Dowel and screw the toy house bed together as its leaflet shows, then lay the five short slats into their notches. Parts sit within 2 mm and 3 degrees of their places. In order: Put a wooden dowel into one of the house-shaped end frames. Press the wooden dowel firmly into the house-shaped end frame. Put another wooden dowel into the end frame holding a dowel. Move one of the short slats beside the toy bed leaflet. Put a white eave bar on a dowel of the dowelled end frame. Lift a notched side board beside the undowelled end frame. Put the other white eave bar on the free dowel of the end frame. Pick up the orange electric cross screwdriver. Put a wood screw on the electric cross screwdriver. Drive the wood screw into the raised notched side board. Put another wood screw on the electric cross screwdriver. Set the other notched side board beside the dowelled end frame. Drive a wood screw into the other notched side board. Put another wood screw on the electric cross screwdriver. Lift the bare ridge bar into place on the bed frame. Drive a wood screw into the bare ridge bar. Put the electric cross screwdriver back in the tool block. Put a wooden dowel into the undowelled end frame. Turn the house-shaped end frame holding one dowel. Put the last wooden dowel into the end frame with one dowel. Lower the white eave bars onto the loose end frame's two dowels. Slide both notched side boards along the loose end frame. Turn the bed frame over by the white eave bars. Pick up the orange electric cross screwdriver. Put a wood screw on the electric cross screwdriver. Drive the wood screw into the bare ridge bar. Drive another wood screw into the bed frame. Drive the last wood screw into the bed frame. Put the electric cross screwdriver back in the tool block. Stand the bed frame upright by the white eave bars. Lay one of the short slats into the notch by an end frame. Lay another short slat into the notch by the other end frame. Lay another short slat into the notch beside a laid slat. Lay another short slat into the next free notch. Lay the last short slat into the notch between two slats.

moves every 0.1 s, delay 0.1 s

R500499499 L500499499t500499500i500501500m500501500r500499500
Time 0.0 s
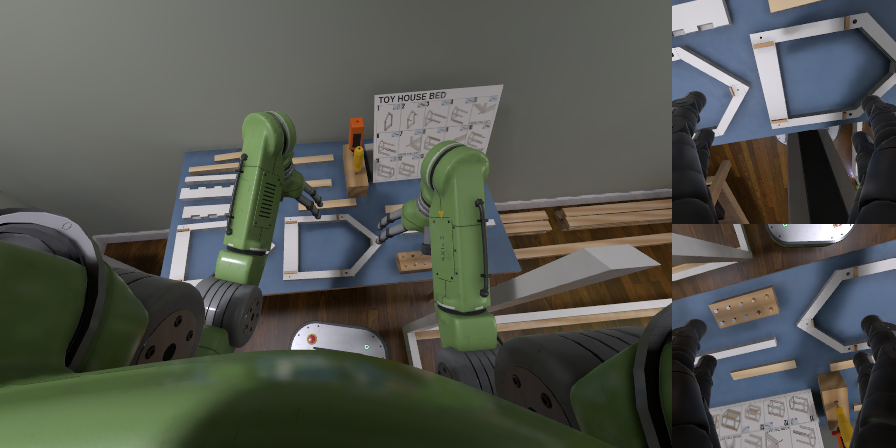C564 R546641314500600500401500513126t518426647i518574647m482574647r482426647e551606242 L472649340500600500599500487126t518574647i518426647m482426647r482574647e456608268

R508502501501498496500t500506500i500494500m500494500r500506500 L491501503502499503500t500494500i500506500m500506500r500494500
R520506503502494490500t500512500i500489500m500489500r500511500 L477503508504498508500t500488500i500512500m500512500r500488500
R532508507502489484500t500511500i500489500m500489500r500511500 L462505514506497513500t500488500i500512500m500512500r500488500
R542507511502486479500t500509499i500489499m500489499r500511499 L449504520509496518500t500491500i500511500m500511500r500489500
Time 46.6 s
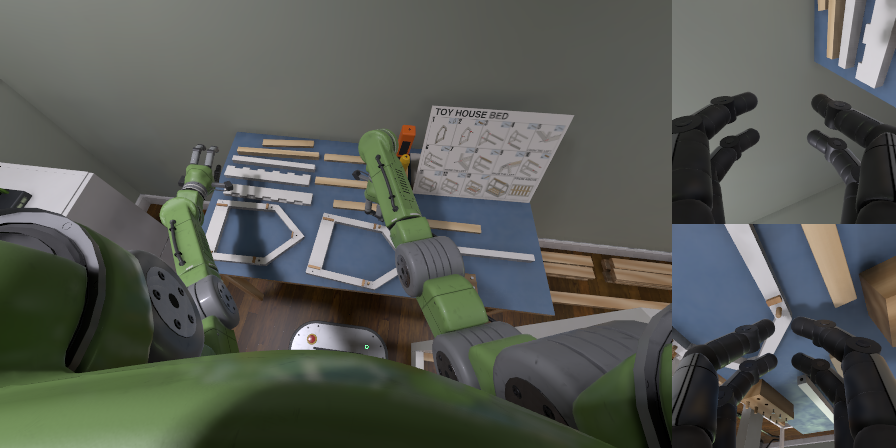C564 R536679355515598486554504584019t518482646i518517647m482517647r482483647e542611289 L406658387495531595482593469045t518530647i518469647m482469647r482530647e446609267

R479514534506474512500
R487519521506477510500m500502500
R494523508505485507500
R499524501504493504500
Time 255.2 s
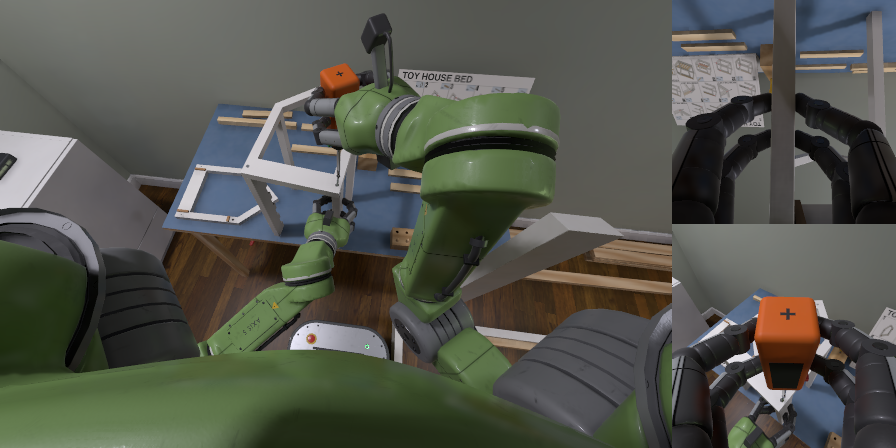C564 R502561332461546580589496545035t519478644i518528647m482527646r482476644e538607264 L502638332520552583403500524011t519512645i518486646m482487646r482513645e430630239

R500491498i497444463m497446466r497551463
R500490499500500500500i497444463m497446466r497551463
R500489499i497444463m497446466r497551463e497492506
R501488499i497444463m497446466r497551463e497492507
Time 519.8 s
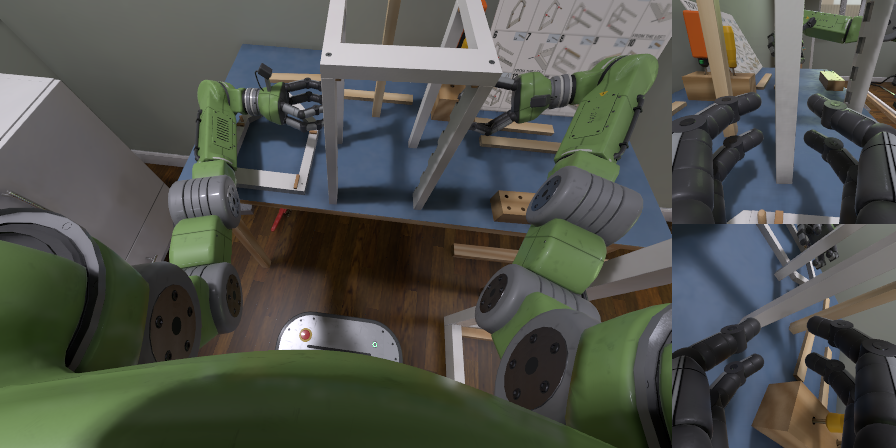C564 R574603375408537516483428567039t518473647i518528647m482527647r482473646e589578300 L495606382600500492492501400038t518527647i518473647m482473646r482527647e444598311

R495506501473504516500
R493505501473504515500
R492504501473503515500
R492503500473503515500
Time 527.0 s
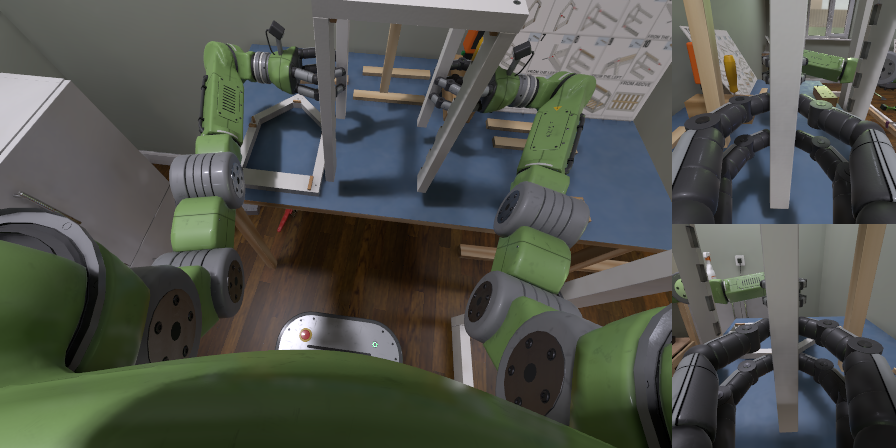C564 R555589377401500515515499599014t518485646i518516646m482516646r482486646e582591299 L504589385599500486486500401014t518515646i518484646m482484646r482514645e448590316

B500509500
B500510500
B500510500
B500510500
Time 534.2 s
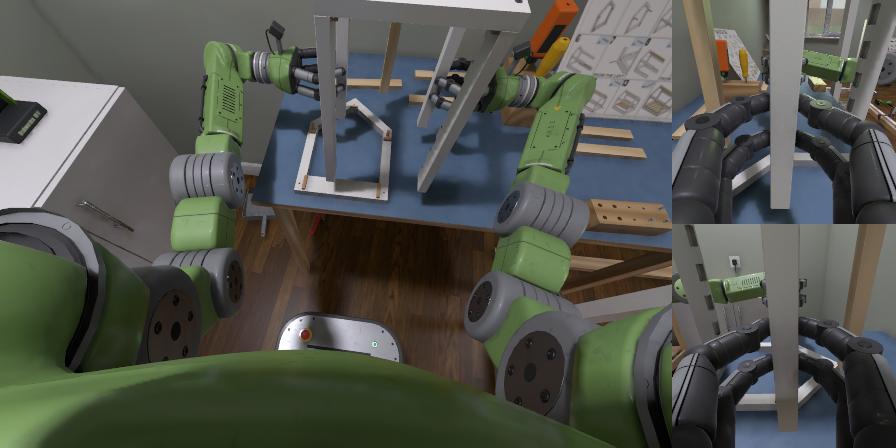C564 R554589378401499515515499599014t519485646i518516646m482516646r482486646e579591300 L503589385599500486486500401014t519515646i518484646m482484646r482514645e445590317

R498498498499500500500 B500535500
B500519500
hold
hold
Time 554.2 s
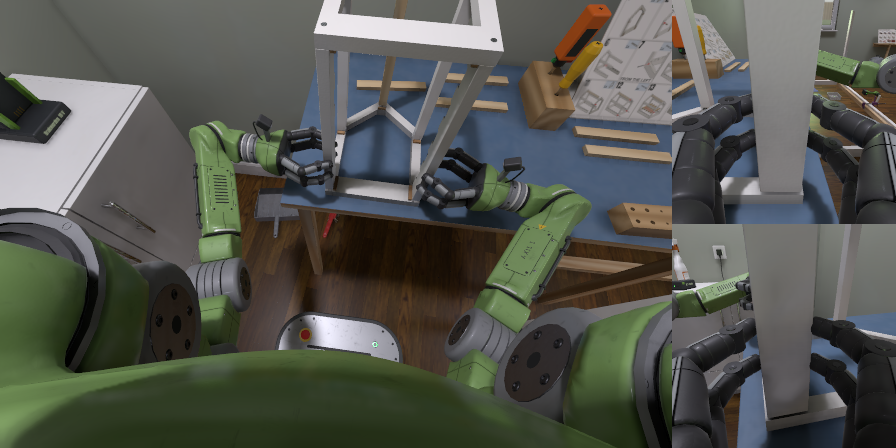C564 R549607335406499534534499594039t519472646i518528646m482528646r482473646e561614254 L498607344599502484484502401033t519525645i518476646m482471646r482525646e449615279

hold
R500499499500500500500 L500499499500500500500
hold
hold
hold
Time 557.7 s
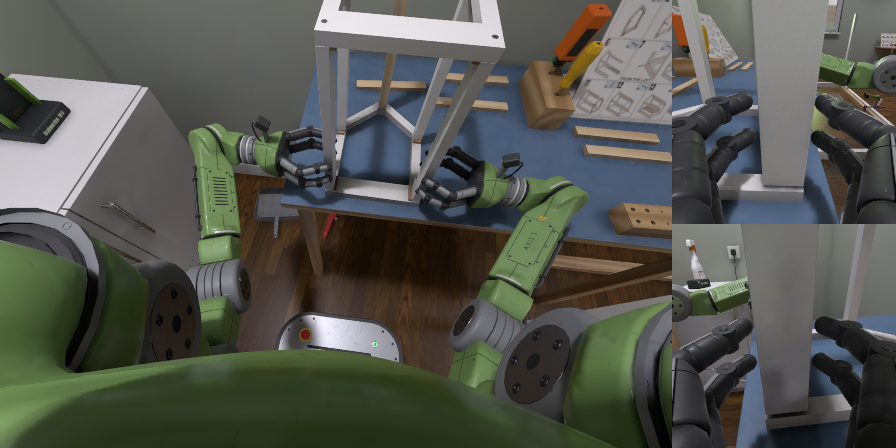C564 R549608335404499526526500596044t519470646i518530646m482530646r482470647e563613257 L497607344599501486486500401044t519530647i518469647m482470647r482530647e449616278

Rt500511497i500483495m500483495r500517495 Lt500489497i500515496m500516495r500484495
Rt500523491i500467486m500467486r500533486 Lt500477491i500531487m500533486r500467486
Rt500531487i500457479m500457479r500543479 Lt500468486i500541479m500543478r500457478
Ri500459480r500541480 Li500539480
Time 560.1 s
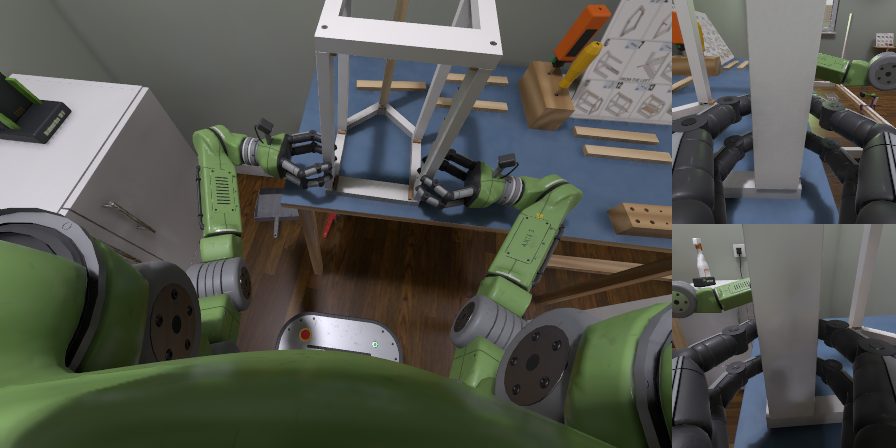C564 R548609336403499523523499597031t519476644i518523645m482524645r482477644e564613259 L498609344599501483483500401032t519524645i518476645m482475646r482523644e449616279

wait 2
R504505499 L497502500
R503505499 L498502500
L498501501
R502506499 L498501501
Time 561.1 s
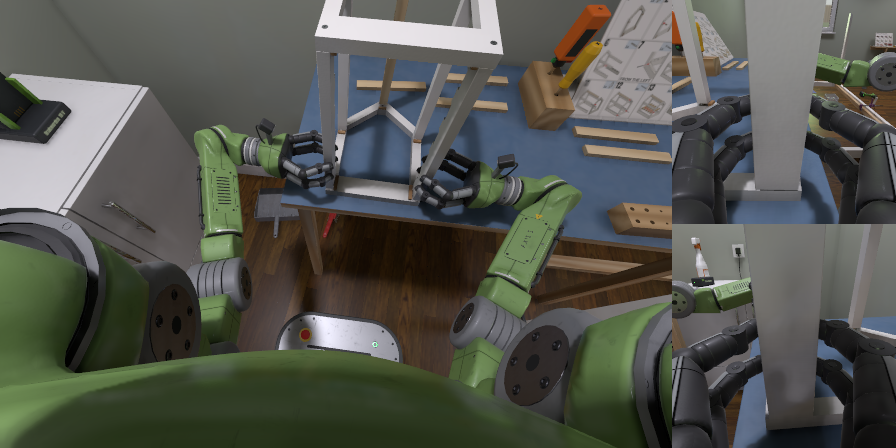C564 R548609336403498524524499597031t518476644i518523645m482523645r482477644e564614259 L498609344599501483483500401031t519524644i518476645m482475645r482523644e450616279

L500500500500500500500i500537481r500466485
hold
hold
Rm500466484
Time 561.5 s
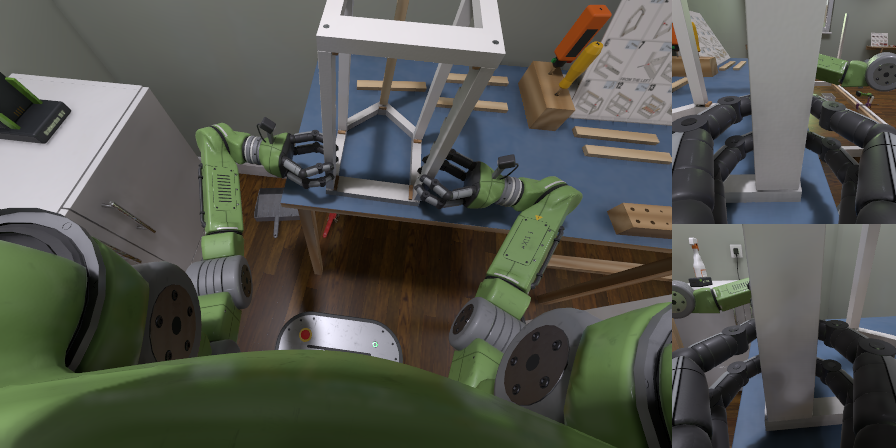C564 R548609336403498525525498597030t518476644i518521644m482522644r482477645e564614258 L499609344598501481481500402031t519524644i518477644m482476645r482523644e450616280

Ri500466483m500466484r500536481 Lt500478492i500531486m500533485r500469487
Lt500491497i500514495m500515495r500486496
Lt500501500i500500501m500500501r500500501
Lt500501500i500499500m500499500r500501500
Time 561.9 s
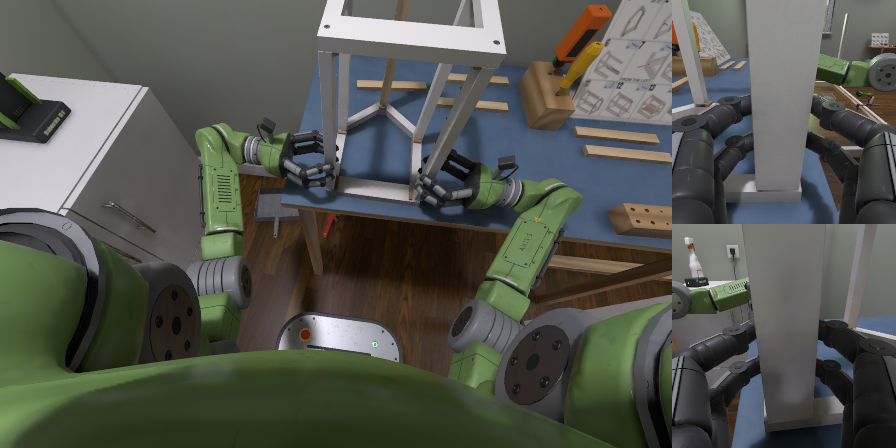C564 R548609336404498527527498596029t518476644i518521644m482521643r482478645e563614257 L499609344598501481481500402032t519525645i518477645m482476645r482524645e450616280

Lt500501500i500498500m500498500r500501500
Lt500501500i500498500m500498500
Lt500504500i500494500m500494500r500504500
Lt500511501i500485501m500486501r500512501
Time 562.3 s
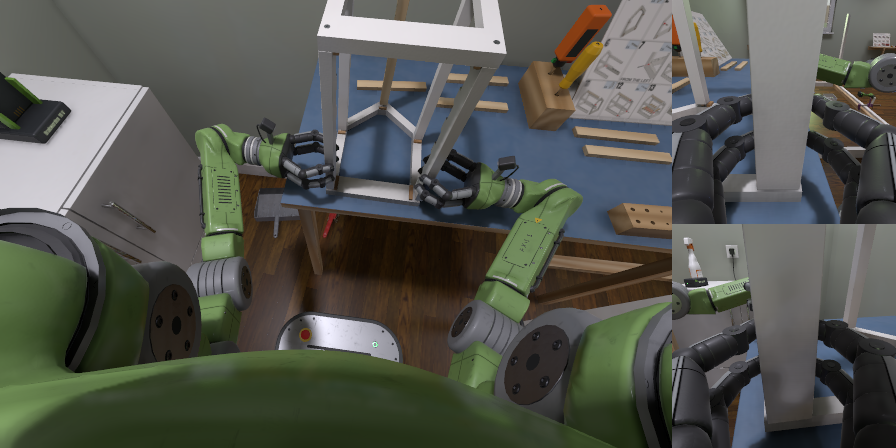C564 R548609336404498527527498596029t518476644i518521644m482521643r482479645e563614257 L499609344598501482482500402036t519527645i518476645m482475645r482527645e450616279

Lt500511501i500482501m500483501r500513501
Lt500507501i500480501m500482501r500509501
Rr500530484 Li500493500m500494500
Rt500510498i500486495m500480492r500514495 Li500501500m500501500
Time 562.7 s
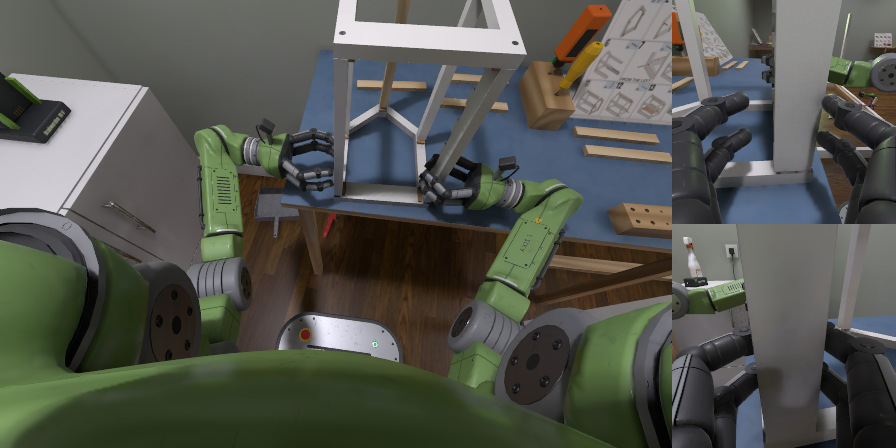C564 R548611335404499527527499596000t518492639i518502636m482507639r482497637e563614257 L498609344599501483483500401065t519539646i518458646m482458647r482539646e450616279

Rt500486508i500520510m500516508r500480510 Lm500504500
Rm500516507r500481509
hold
hold
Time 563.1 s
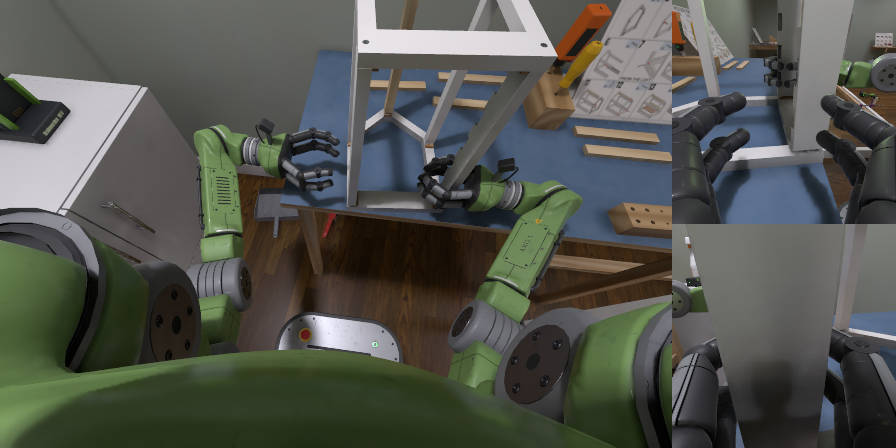C564 R548611335404499526526500596020t518481646i518517645m482518646r482483646e563614257 L498609344599501483483500401062t519538646i518461646m482461647r482539646e449616279

Ri500504501
hold
L499500499500499500500
L499501499500498501500
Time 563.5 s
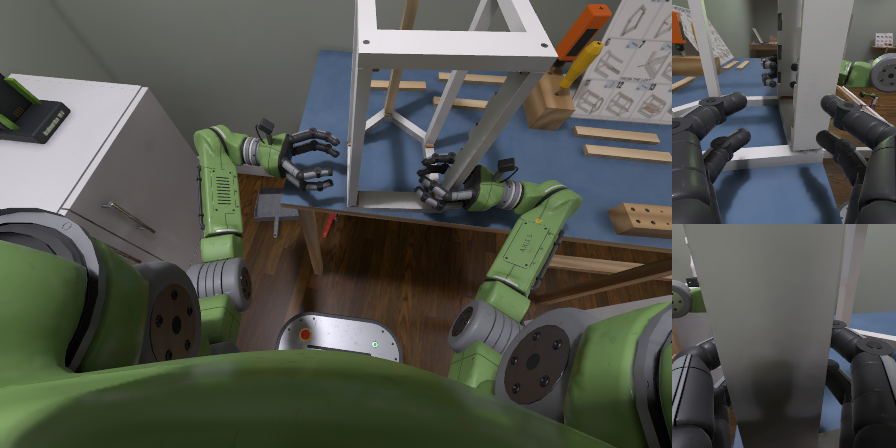C564 R548611335404499526526500596028t518478647i518522647m482522646r482478646e563614257 L498609344599501483483500401062t519538646i518461646m482461647r482539646e449616279

hold
L500501500
hold
L500500499
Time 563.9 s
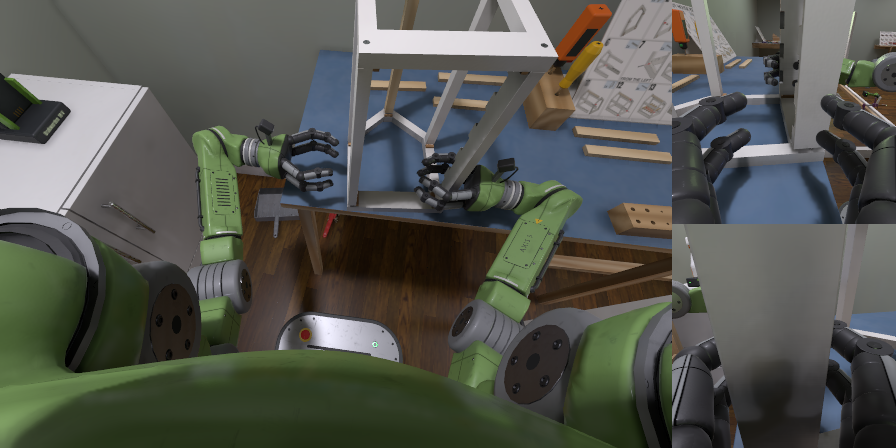C564 R548611335404499526526500596029t518478647i518522647m482522646r482478646e563614257 L498610344599502485485500401062t519538646i518461646m482461647r482539646e449616278

Rt500499500i500501500m500501500r500499500
Rt500493500i500507500m500507500r500493500
Rt500488500i500512500m500512500r500487500
Rt500484500i500516500m500517500r500483500
Rt500486500i500514500m500514500r500485500
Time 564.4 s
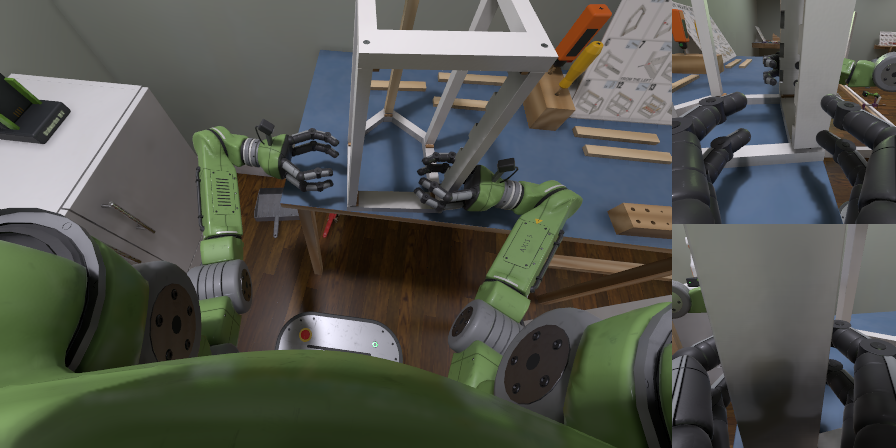C564 R548611335404499526526500596040t518472647i518528647m482528646r482473647e563614257 L498610344599502485485500401062t519538646i518461646m482461647r482539646e449616278

Rr500491500
hold
Rm500502500
hold
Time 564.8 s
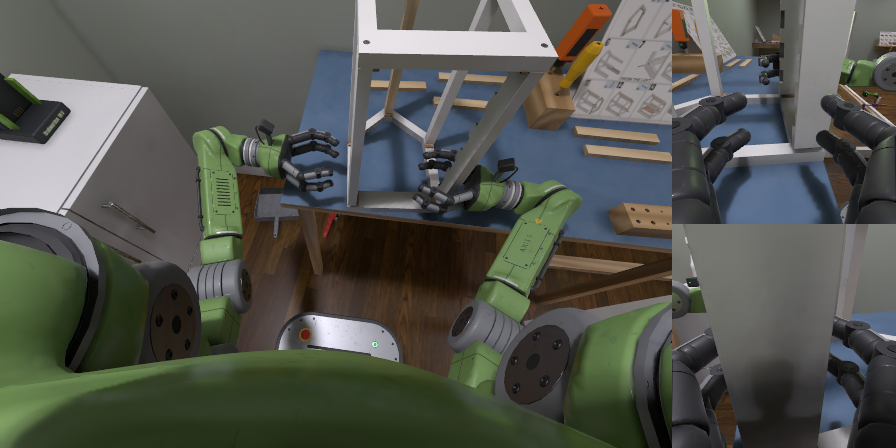C564 R548611335404499526526500596067t518458647i518541647m482541647r482459647e563614257 L498610344599502485485500401062t519538646i518461646m482461647r482539646e449616278

hold
R512499496 L493493508501495500500
R524499493 L487486518501491500500
R525500493 L486484520500489500500
R520501495 L487485519500488499500
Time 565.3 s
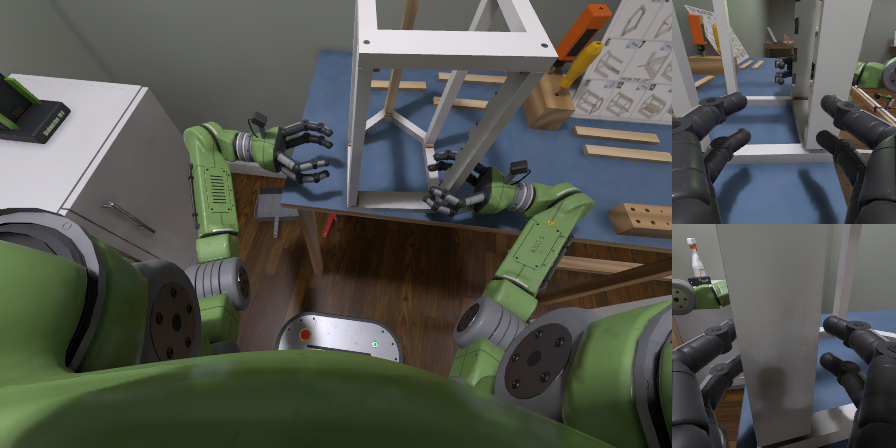C564 R556611333404499527527500596067t518458647i518541647m482542647r482459647e566613258 L494606350600502495495500400062t519538646i518461646m482461647r482539646e448615279

R516500495 L487486518500488499500
R511499496 L488487515500489500500
R505499497500500500500e503478502 L493492508501493500500e499499498
hold
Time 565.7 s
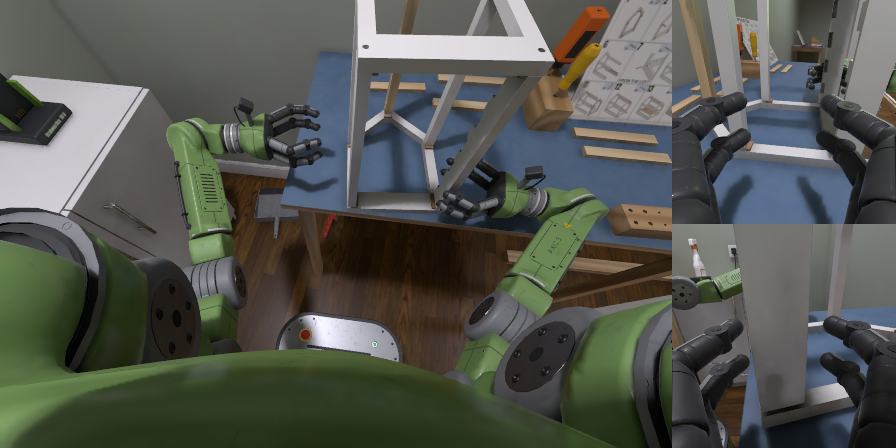C564 R561613332404498527527500596067t518458647i518541647m482542647r482459647e568610259 L490603357600502509509500400062t519538646i518461646m482461647r482539646e447616278

R500501499
hold
hold
hold
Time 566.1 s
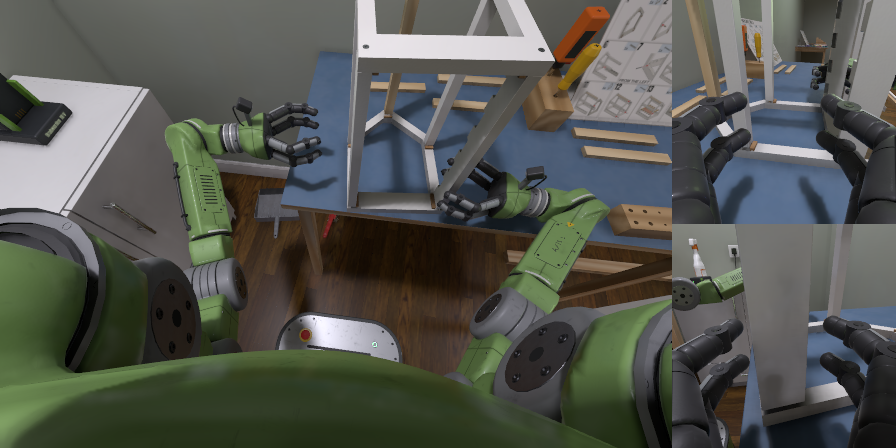C564 R561612332404499527527500596067t518458647i518541647m482542647r482459647e569604260 L489602357599501510510501401062t519538646i518461646m482461647r482539646e447616278

hold
B499494500
B496482500
B493471500
B493471500
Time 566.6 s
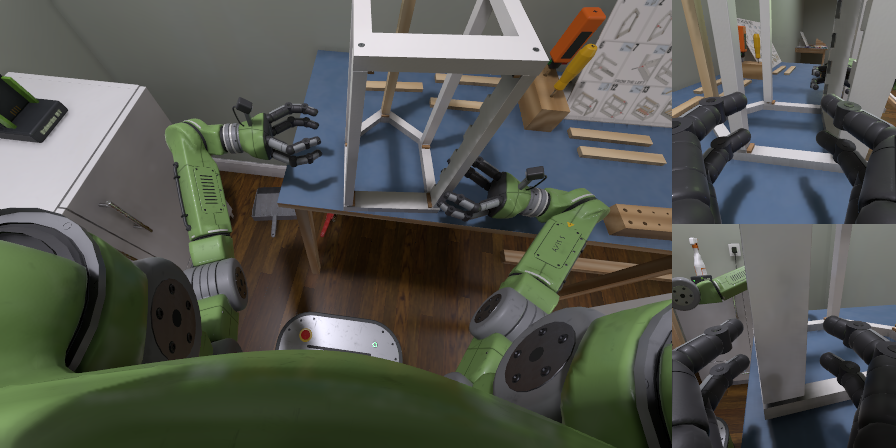C564 R562612332404499527527500596067t518458647i518541647m482542647r482459647e570604259 L490602357599501510510500401062t519538646i518461646m482461647r482539646e449616277

B495481500
hold
hold
hold
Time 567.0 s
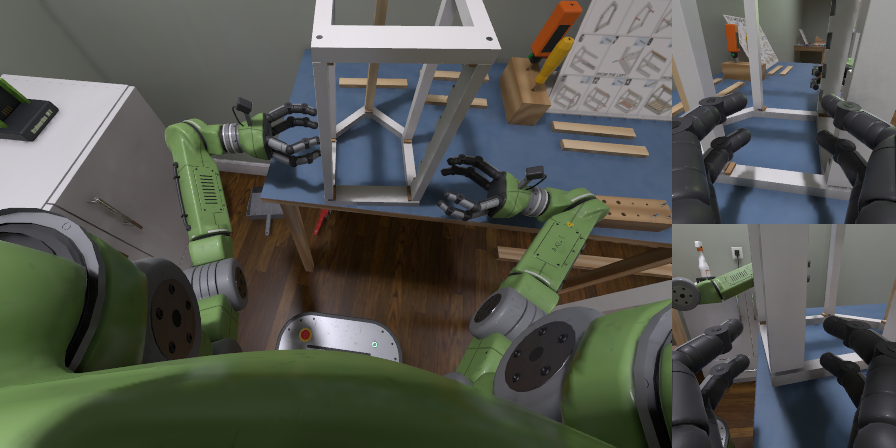C564 R560612332404499527527500596067t518458647i518541647m482542647r482459647e568604260 L489602358599501510510501401062t519538646i518461646m482461647r482539646e446616278

L500499499
hold
hold
hold
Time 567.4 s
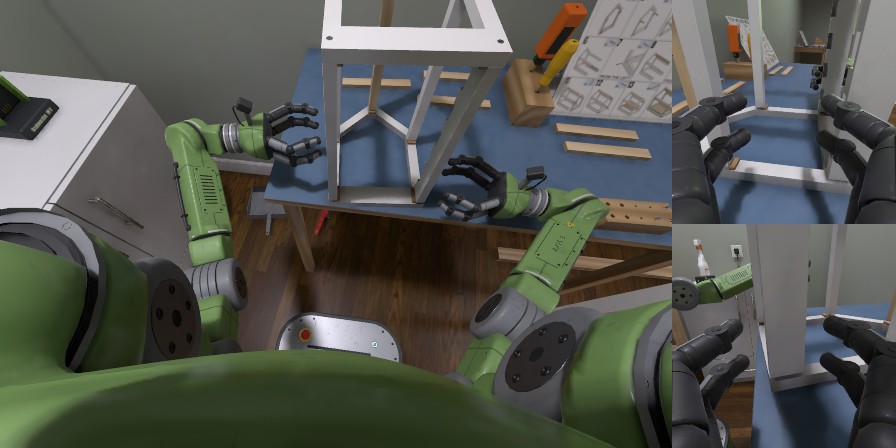C564 R561612332404498527527500596067t518458647i518541647m482542647r482459647e568604260 L489602357599501510510501401062t519538646i518461646m482461647r482539646e447616278

hold
hold
R500498501i500499500m500499500r500501500 L499499501
R505492513500501499500t500506500i500494500m500494500r500506500 L497498512500501500500t500494500i500506500m500506500r500494500
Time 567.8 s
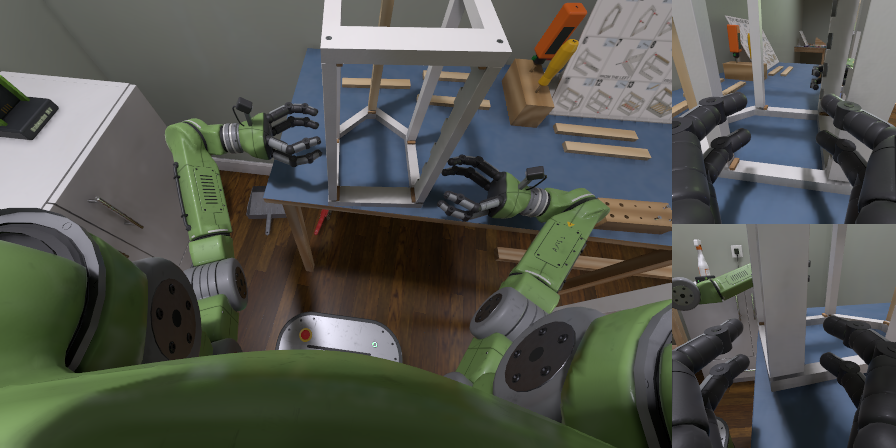C564 R561612332404499527527500596067t518458647i518541647m482542647r482459647e569604260 L489602358599501510510501401062t519538646i518461646m482461647r482539646e447616278

R509485527t500511500i500488500m500488500r500512500 L493497525500502500500t500489500i500512500m500512500r500488500
R513478540500502498500t500512500i500488500m500488500r500512500 L487497538500504500500t500499500i500502500m500502500r500498500
R515473549501504497500t500504499i500494499m500494499r500506499 L485497545500505500500t500491499i500513498m500513498r500487498
R517471552501505497500t500519494i500473492m500473492r500527492 L493495542500506500500t500498500i500502500m500502500r500498500
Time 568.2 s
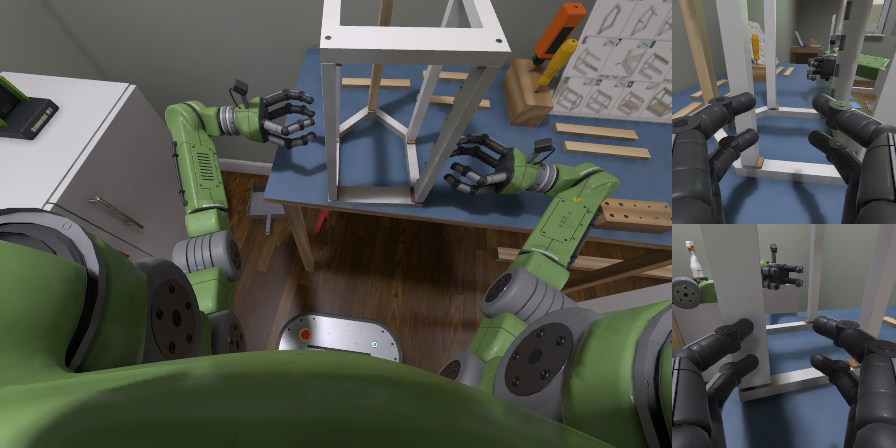C564 R565605346404501528528499596046t518469647i518531647m482531647r482469647e574602267 L486601370600501505505501400049t519532646i518468646m482468647r482532647e444612290

R517470553500506497500t500504500i500497500m500497500r500503500 L504495533500507500500t500496500i500504500m500505500r500495500
R518469553500506496500t500514497i500482495m500482496r500518496 L516497517500504500500t500493499i500510499m500511498r500489498
R518469553501506496500t500494502i500510503m500510503r500490503 L522498504500501500500t500481494i500527491m500527490r500473490
R518469552501506497500t500495501e521474540 L515499498t500498500i500503500m500504500r500496500e506501499
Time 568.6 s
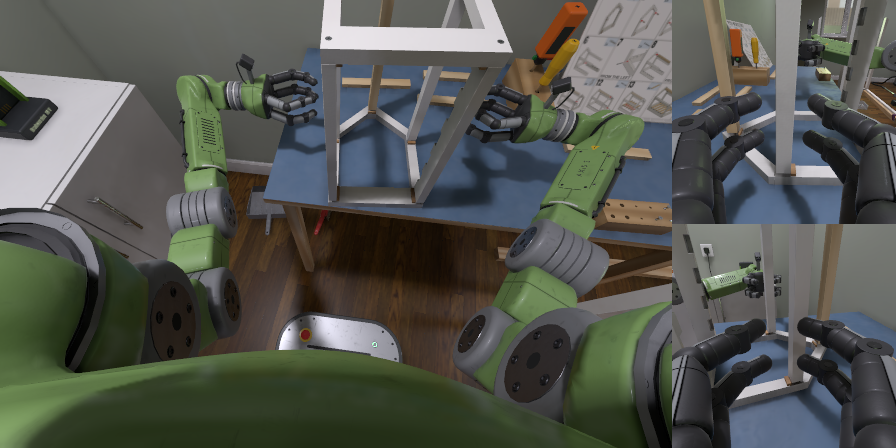C564 R573593369406505533533498594021t518480645i518517644m482517644r482483644e584594283 L489600381600500497497500400033t519525646i518476645m482477645r482523645e442603307

R514474548501504498500m500511503r500489503 L505499498t500506502i500492503m500491503r500509503
R497502523500496500500 Li500484505
R480529497499487502500 Lm500490502r500510502
R475535487499483503500
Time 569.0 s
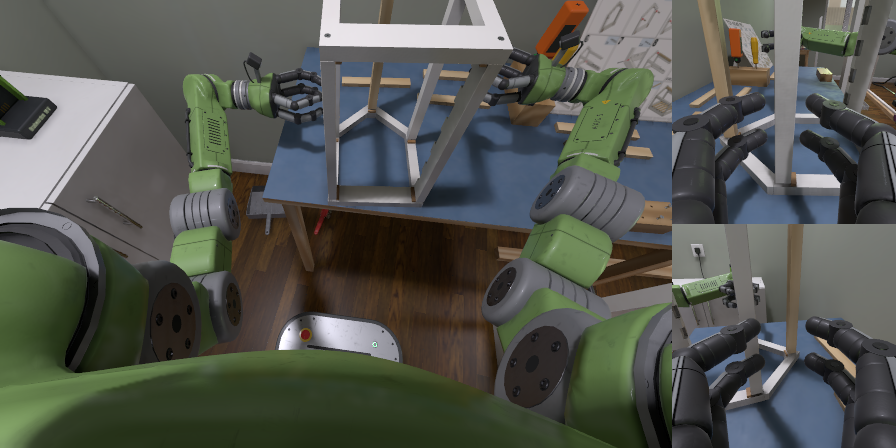C564 R575589383405505530530497595038t518473646i518527646m482527647r482473647e591582299 L492599381600500497497500400035t519526646i518475647m482476647r482524646e443603307

R477525489499482504500
R475516492499484503500
R471506496499490501500
R474501498500495500500
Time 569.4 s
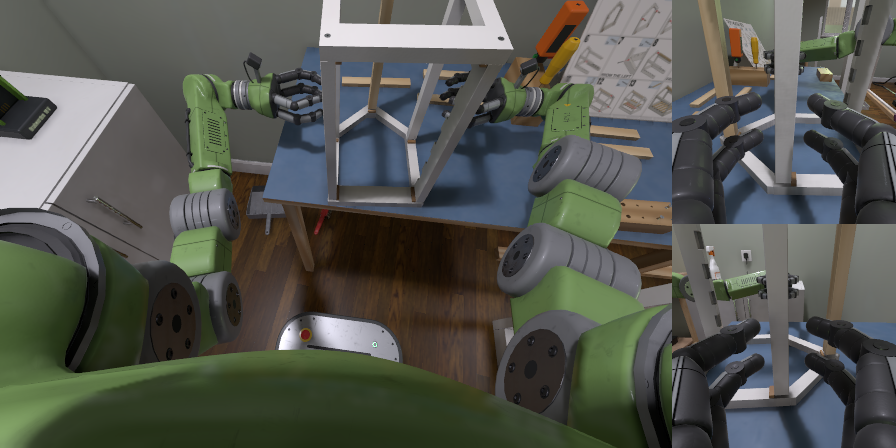C564 R562599379400500505505499600038t518473646i518527646m482527647r482473647e589576310 L491599381600500497497500400038t519527647i518473647m482473647r482527647e443603306

R486499498
R496498498
hold
hold
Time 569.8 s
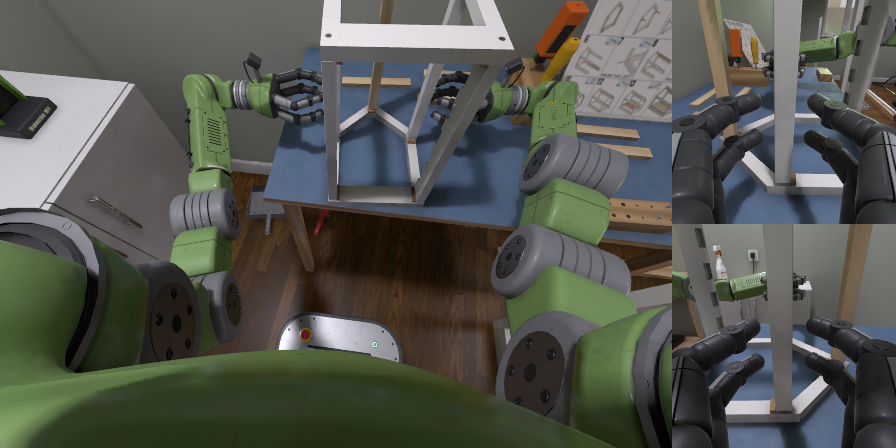C564 R559599379400500503503499600038t518473646i518527646m482527647r482473647e588577311 L492599381600500497497500400038t519527647i518473647m482473647r482527647e443603307

hold
hold
R499498497
hold
hold
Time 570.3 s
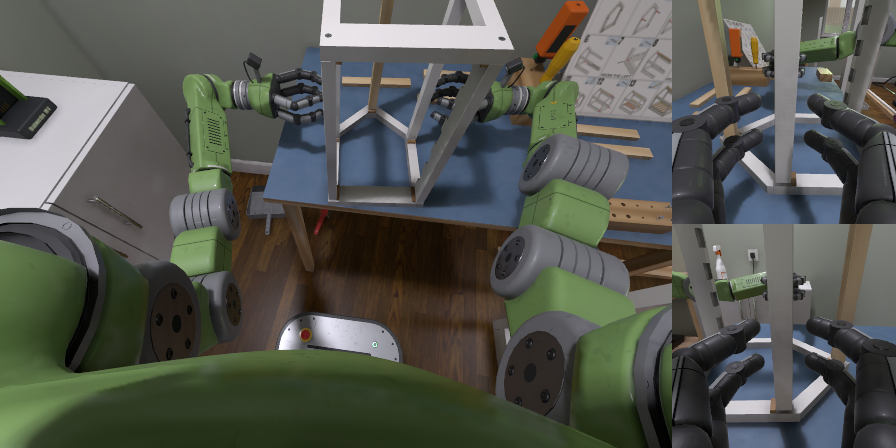C564 R559599379400500503503499600038t518473646i518527646m482527647r482473647e587577311 L492599381600500497497500400038t519527647i518473647m482473647r482527647e443603307

hold
R491499498e494513497 L509500499
R483499498e488522493 L518500499501501501500
R482499498e488520493 L519499498
R485499498e491514495 L514498498
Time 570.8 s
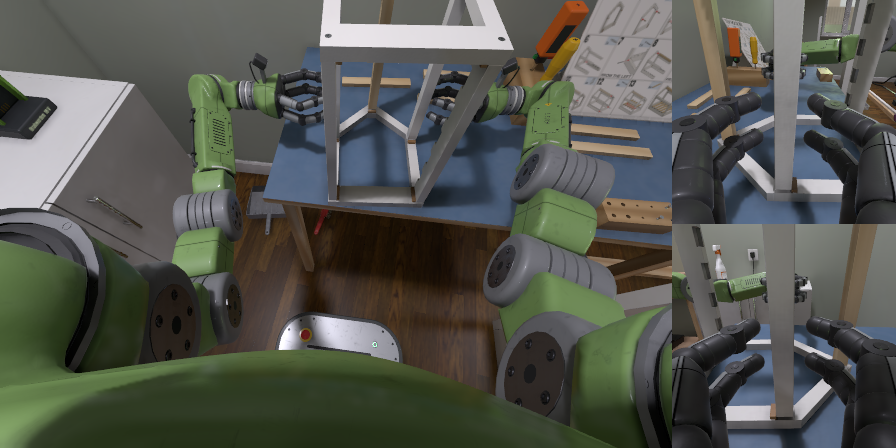C564 R555599379400500503503499600038t518473646i518527646m482527647r482473647e585582309 L495599381600501496496501400038t519527647i518473647m482473647r482527647e445603307

R491499498 L508499499
hold
L500500499
Rt500502500i500498500m500497500r500503500 Lt500497500i500503500m500503500r500497500
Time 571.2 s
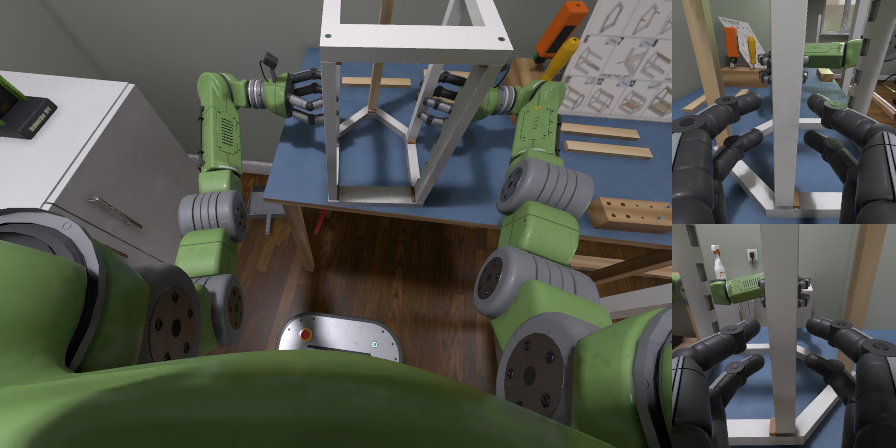C564 R552599379400500503503499600038t518473646i518527646m482527647r482473647e582586307 L500599381600501496496501400038t519527647i518473647m482473647r482527647e447604307

Rt500508500i500492500m500491500r500509500 Lt500491500i500508500m500508500r500492500
Rt500511500i500489500m500488500r500512500 Lt500488500i500512500m500512500r500488500
Rt500511500i500489500m500488500r500512500 Lt500488500i500512500m500512500r500488500
Rt500503500i500498500m500498499r500502499 Lt500497498i500505498m500505498r500495498
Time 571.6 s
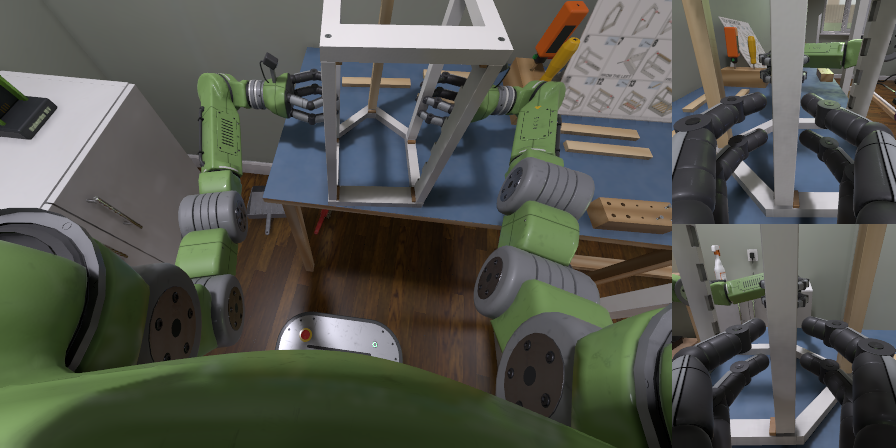C564 R552599379400500503503499600022t518481646i518519646m482519647r482481647e582586307 L499599381600501496496501400021t519518647i518481647m482481647r482519647e447604306

Rt500514493i500479490m500478489r500523488 Lt500482491i500525487m500524487r500475487
Rt500529483i500459473m500458472r500542471 Lt500468480i500543470m500543470r500457470
Rt500538473i500449458m500449457r500552456 Lt500462474i500550460m500549460r500450460
Rt500537475i500451461m500450459r500551459 Lm500548462
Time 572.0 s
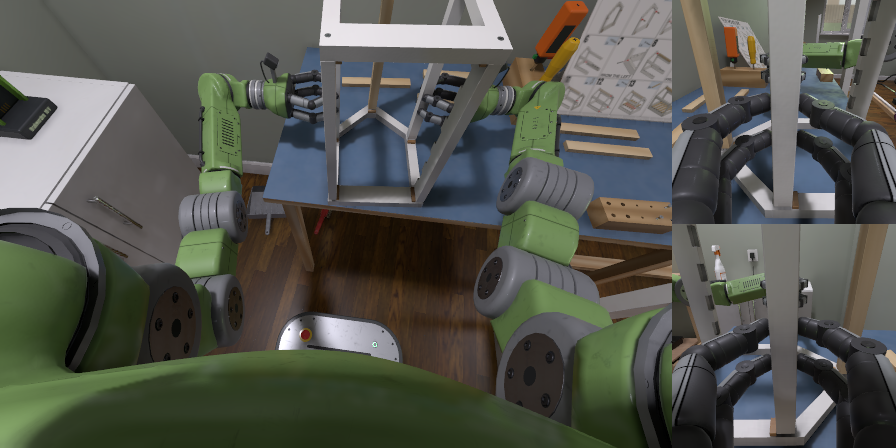C564 R551599379400500503503499600015t518484645i518516645m482515645r482484645e582586308 L500599381600501496496501400015t519516645i518484645m482485645r482516645e447604307

Li500548461
Rt500535476m500450460r500550460 Lr500452462
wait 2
R501501499 L498500500
R501502499e501504500 L498501500
R501504499e501507501 L498502500e499501502
R501505500499500500500e501503501 L498503500e499500501
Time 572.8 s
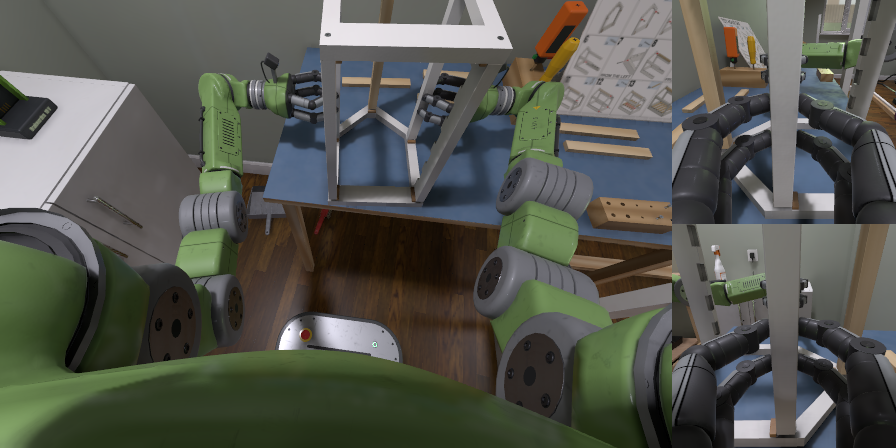C564 R551598379400500503503499600015t518485645i518516645m482515645r482485645e582587308 L500599381600501496496501400015t519515645i518484645m482485645r482516645e447603307

R501507500e501498502 L498504500e499500500
R502508499 L498505500e499501500
R502510499e502499501 L498506500e499501500
R502511500 L498507501499500500500e499501500
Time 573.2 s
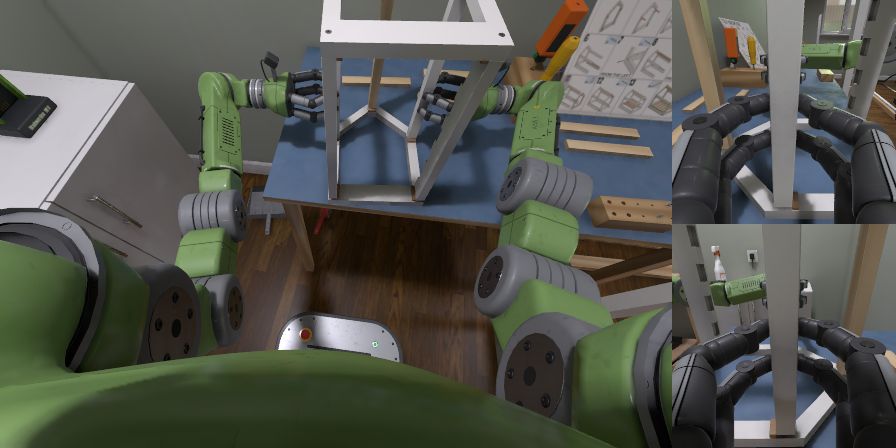C564 R551598380400499503503499600015t518485645i518516645m482515645r482485645e582586309 L500599381600501496496502400015t519515645i518484645m482485645r482515645e447603308

R502513500 L498508501
R502514500 L498509501
hold
L498509501
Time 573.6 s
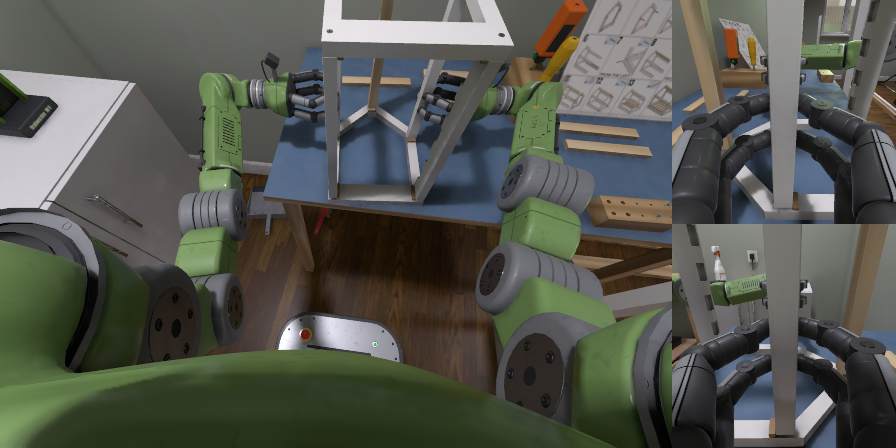C564 R552599380400499503503498600015t518485645i518516645m482515645r482484645e583585310 L500599382600500496496502400015t519515645i518484645m482485645r482515645e447603309

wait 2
R501514500
hold
R502515500 L498508501
hold
R501516499
L498507501
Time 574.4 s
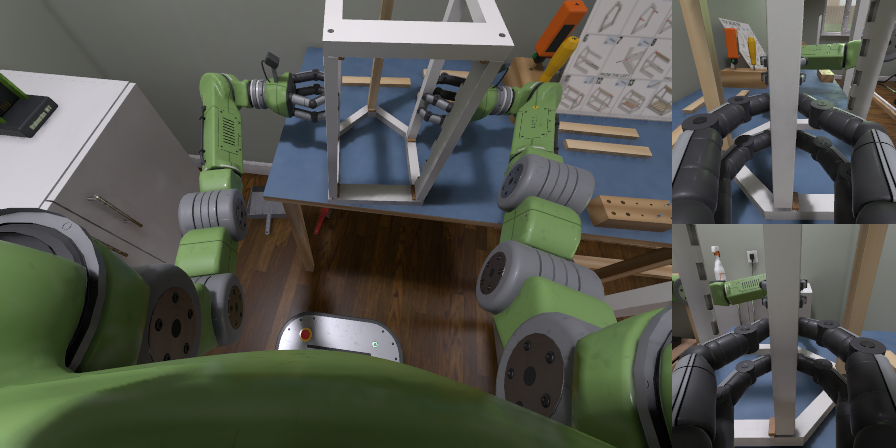C564 R552599381400499503503498600015t518485645i518516645m482515645r482484645e583585310 L500599382600500496496502400015t519515645i518484645m482485645r482515645e447603309

R501517500
hold
R501517499
Lt499465476i500549461
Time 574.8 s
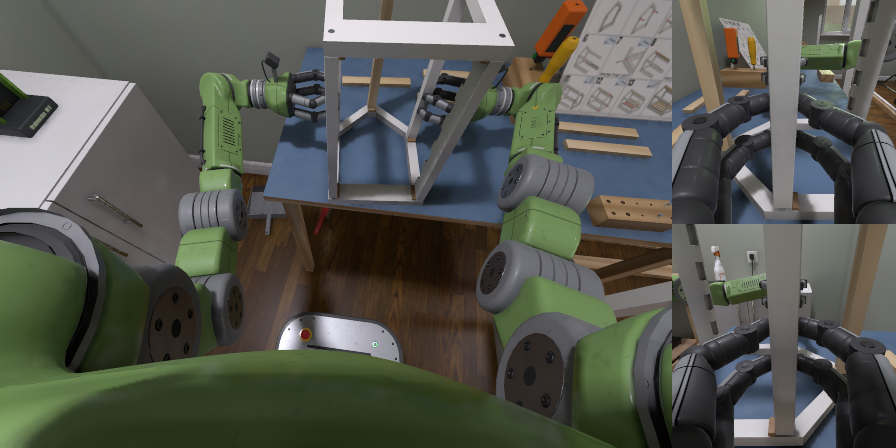C564 R552599381400499503504498600015t519485645i518516645m482515645r482484645e583585311 L500599382600500496496502400015t519515645i518484645m482485645r482515645e447603309

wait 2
R501516499
R500515499 L497507502
hold
R500514499 L496507501
R499513499
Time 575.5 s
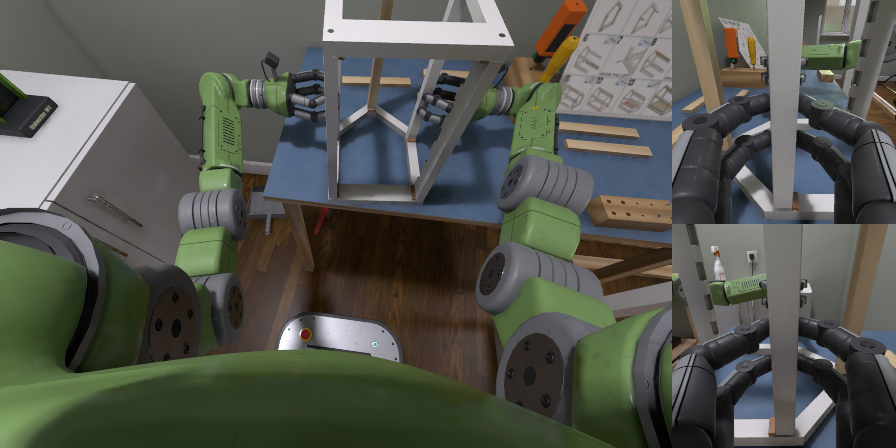C564 R551599380400499504504498600015t519485645i518516645m482515645r482485645e582586310 L500599382600500496496501400015t519515645i518484645m482485645r482515645e447603309

L495506502
R498512499
hold
R498511499499500499500
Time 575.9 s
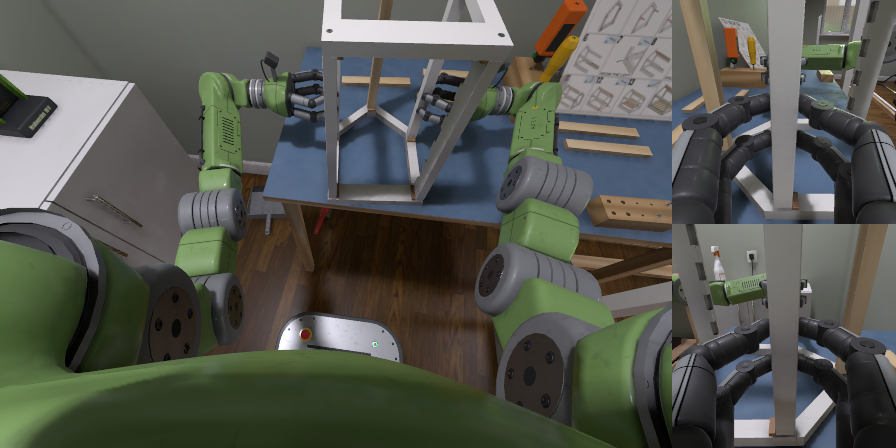C564 R551599380400499504504499600015t518485645i518516645m482515645r482485645e582586310 L500599382600501496496501400015t519515645i518484645m482485645r482515645e447603309

hold
hold
R498512499 L495507502
R498513500 L495509502
R498514500 L495510502
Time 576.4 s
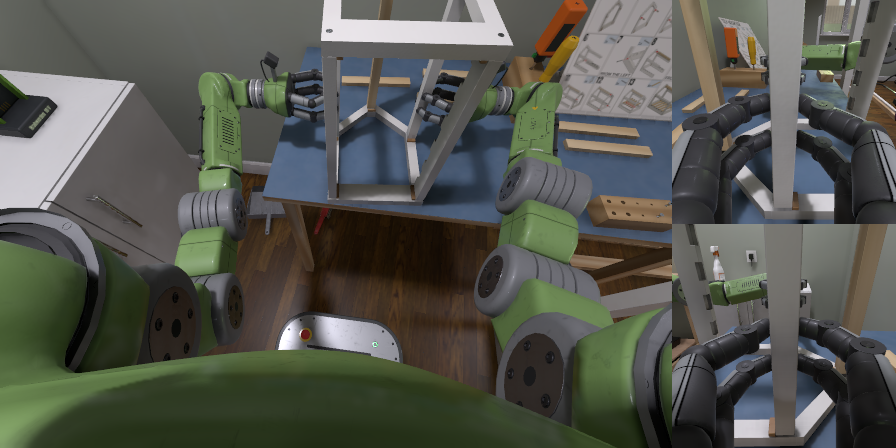C564 R551599380400499504504498600015t518485645i518516645m482515645r482485645e582586310 L500599382600500496496501400015t519515645i518484645m482485645r482516645e446603309

L495511502
R498515499 L495512502
R498516499 L495514502
R498517500 L495515502
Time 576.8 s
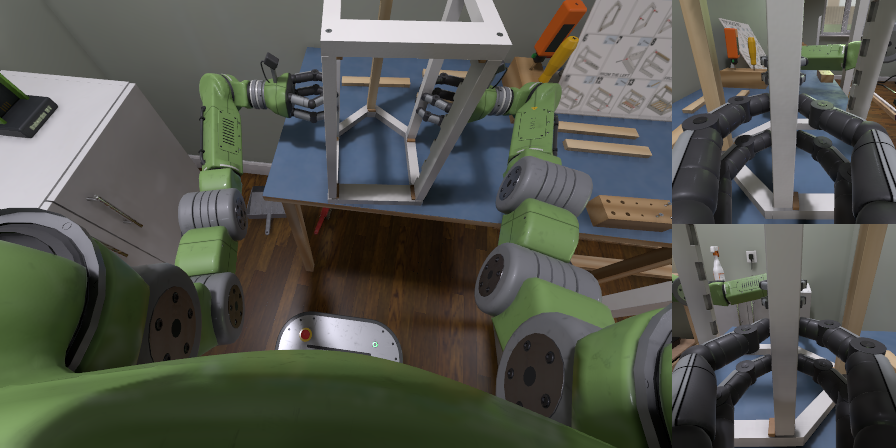C564 R551599381400499504504498600015t519485644i518516645m482515645r482485645e582586310 L500599382600500496496502400015t519515645i518484645m482485645r482516645e447603309

R498518500 L495516502
L495517502
R498519500 L495518502
L495518502
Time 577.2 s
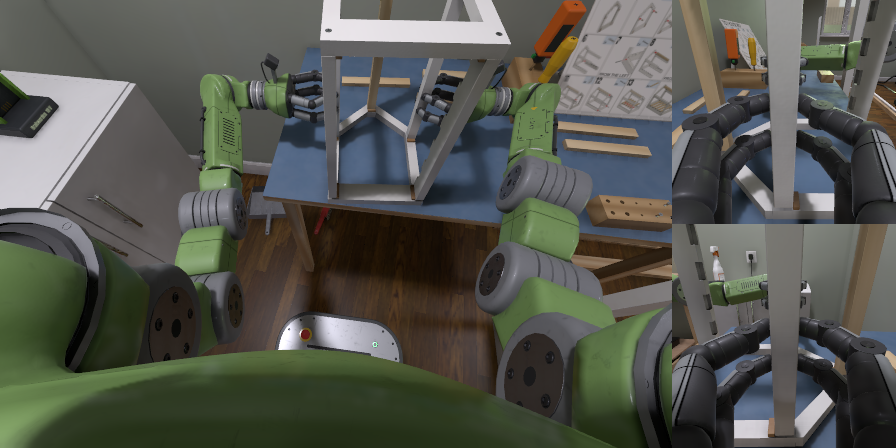C564 R551599381400499504504498600015t519485644i518516645m482515645r482485645e582586311 L500599383600500496496502400015t519515645i518484645m482485645r482516645e447603310

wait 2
R498519500 L495518502
R498520500 L495519502
hold
R498521499 L495520502
hold
R498522499 L495521502
hold
R498523499 L495522502
hold
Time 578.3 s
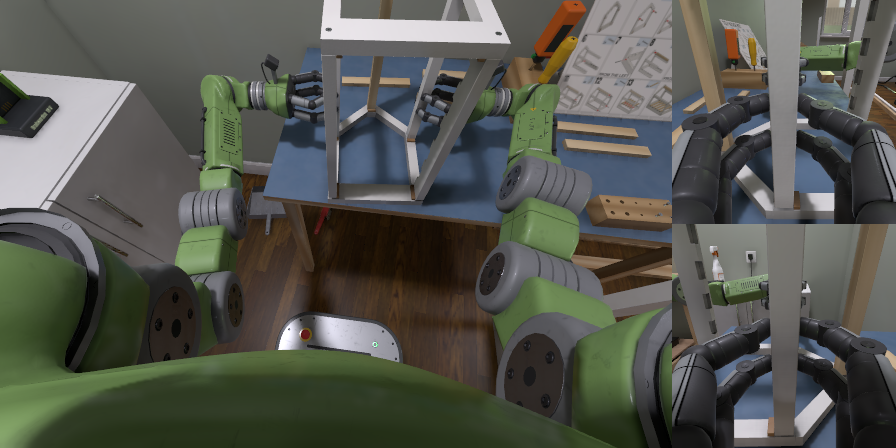C563 R551600381400498504504498600015t519486644i518516645m482515645r482485645e582586311 L500599383600499496496502400015t519515645i518484645m482485645r482516645e447603310

hold
R498520499 L495518501
R498518499 L495515501
R498516499 L495513501
